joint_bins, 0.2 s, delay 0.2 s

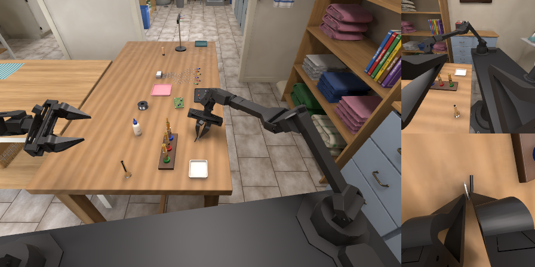R joints 33 50 49 22 81 44, 493 -96 14, -19 32 -93, 27 93 26, 8. L joints 8 -19 125 84 85 60, 289 235 293, -8 -99 -13, -96 11 -24, 66. Camera -126 -12 649, 70 -10 -71, -14 -99 0

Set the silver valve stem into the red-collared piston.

128 128 128 128 128 128 7 128 128 128 128 128 128 255
